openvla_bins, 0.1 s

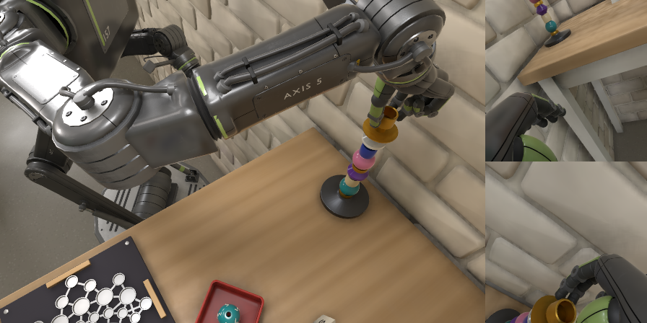R 222 -72 519, -3 58 82, 87 -40 31, 27, tips 15 25 124, 24 67 125, 6 67 125, -10 40 66, -22 39 59. L -84 -120 918, 12 78 61, -82 -27 50, 96, tips 15 12 123, 21 -106 124, 4 -106 125, -13 -107 122, -28 -104 102. Base. Camera 1553, 1 -56 -83

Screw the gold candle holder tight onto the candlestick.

128 128 127 129 108 99 58 128 127 128 128 126 128 128 126 128 128 128 128 128 128 128 128 128 128 128 128 128 255 128 128 128 128 128 128 128 128 128 128 128 128 128 128 128 128 128 128
